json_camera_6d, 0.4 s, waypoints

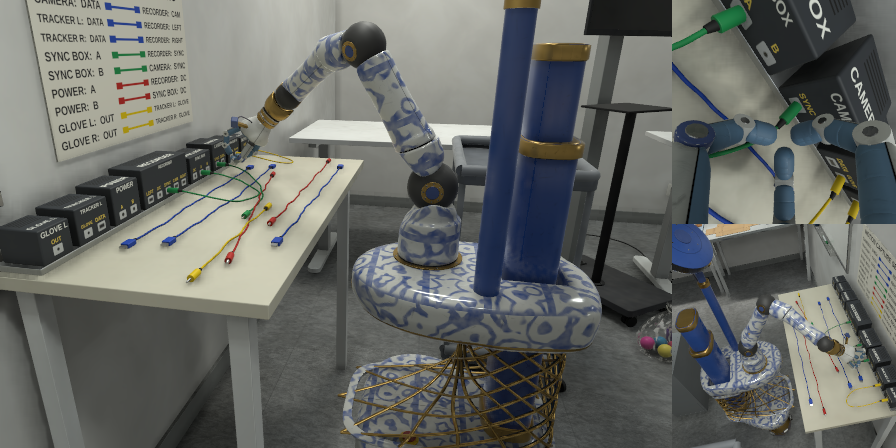R -299 -190 1395, -69 61 38, -16 -65 75, 15, tips 0 -16 133, 13 7 133, -14 8 132. Base. Camera 1156, 1 -94 -35
{"arm": {"position": [-0.299, -0.190, 1.395], "rotation": [-0.703, -0.457, -0.546, -0.160, -0.645, 0.747], "gripper": 0.015, "thumb": [0.000, -0.016, 0.133], "index": [0.013, 0.007, 0.133], "middle": [-0.014, 0.008, 0.132]}, "base": [0.000, 0.000, 0.000]}

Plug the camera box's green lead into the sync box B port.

{"arm": {"position": [-0.245, -0.175, 1.284], "rotation": [-0.488, -0.328, -0.809, -0.584, -0.566, 0.581], "gripper": 0.015, "thumb": [0.000, -0.016, 0.133], "index": [0.013, 0.007, 0.133], "middle": [-0.014, 0.008, 0.132]}, "base": [0.000, 0.000, 0.000]}
